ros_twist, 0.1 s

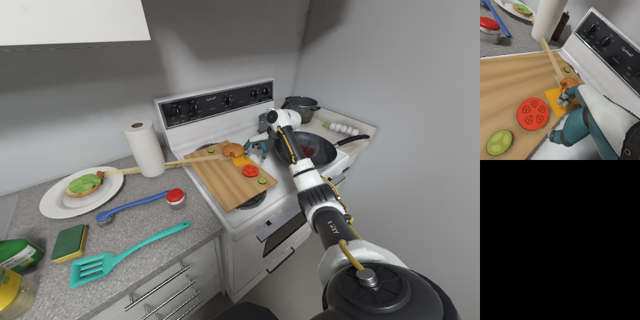R 559 -452 75, -3 8 -100, 89 45 1, 54, tips 15 12 124, 23 81 126, 6 82 125, -10 40 66, -22 39 60. Base. Head -33 37. Camera 81 -53 552, 65 -43 -63, -54 -84 2

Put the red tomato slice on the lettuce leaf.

twist: {linear: {x: -0.024, y: -0.012, z: -0.010}, angular: {x: 0.01, y: 0.01, z: -0.17}}
gripper: {position: 0.055}
thumb: {thumb_x: 0.000, thumb_y: 0.000, thumb_z: 0.000}
index: {index_x: 0.000, index_y: 0.000, index_z: 0.000}
middle: {middle_x: 0.000, middle_y: 0.000, middle_z: 0.000}
ring: {ring_x: 0.000, ring_y: 0.000, ring_z: 0.000}
little: {little_x: 0.000, little_y: 0.000, little_z: 0.000}
cmd_vel: {linear: {x: 0.000, y: 0.000}, angular: {z: 0.00}}
head: {pan: 0.00, tilt: 0.00}
